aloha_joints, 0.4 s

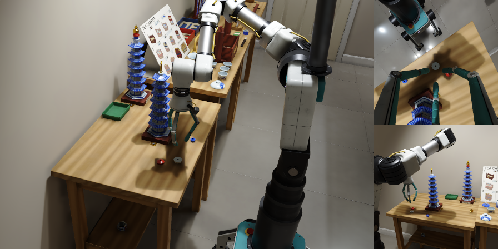R joints 120 28 -121 133 93 -62 75, 431 -31 110, -1 1 -100, 91 41 0, 40, tips 0 -27 199, 23 13 200, -23 13 199. Torso joints 274. Base. Camera 152 1132 979, 18 -81 -55, -97 -25 6
[2.087, 0.483, -2.112, 2.326, 1.625, -1.077, 1.302, 0.23, 0.000, -0.027, 0.199, 0.023, 0.013, 0.200, -0.023, 0.013, 0.199, 0.274, 0.000, 0.000, 0.000]

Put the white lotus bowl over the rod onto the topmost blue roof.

[1.990, 0.449, -2.199, 2.305, 1.456, -1.024, 1.278, 0.23, 0.000, -0.027, 0.199, 0.023, 0.013, 0.200, -0.023, 0.013, 0.199, 0.274, 0.000, 0.000, 0.000]
